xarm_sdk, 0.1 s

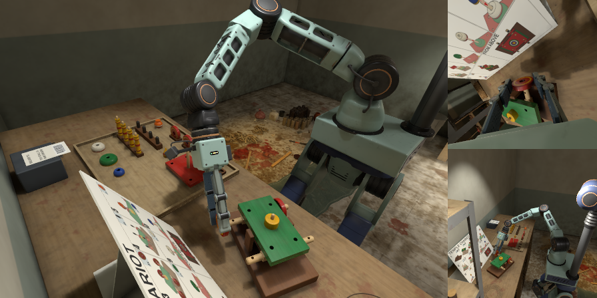R 554 -50 80, 21 54 -82, -28 -77 -58, 54. Base. Camera 813 229 535, -57 -60 -56, -75 66 4
arm.set_servo_cartesian([553.6, -50.0, 79.6, -144.9, -0.7, -20.5])
arm.set_gripper_position(335)
base.move(0.0, 0.0, 0.0)

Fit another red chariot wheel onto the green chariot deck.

arm.set_servo_cartesian([553.4, -51.2, 76.9, -145.0, -1.0, -20.5])
arm.set_gripper_position(268)
